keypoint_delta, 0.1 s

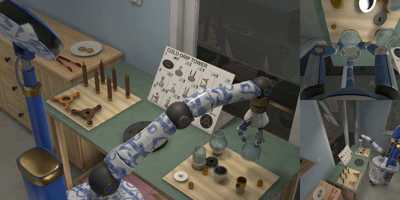R 391 1073 1256, 0 100 1, -27 -1 96, 45, tips 0 -28 146, 27 16 146, -27 16 146. Base. Camera 1256, -1 57 82, 100 1 0

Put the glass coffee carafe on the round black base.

R466460519494500514502501486t500522490i474484487m526484487
